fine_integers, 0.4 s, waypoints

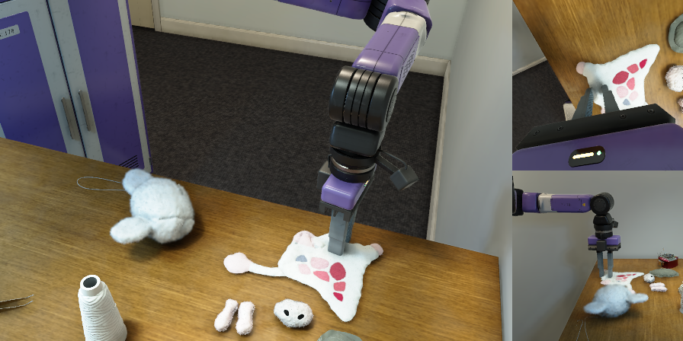R 730 -97 16, 0 -1 -100, 19 -98 1, 22. Camera 977 -620 601, -49 61 -62, 77 64 1
73023,-9728,1642,31201,2959,56,2213

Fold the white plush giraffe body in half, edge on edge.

73048,-9656,1427,31245,2958,34,1782
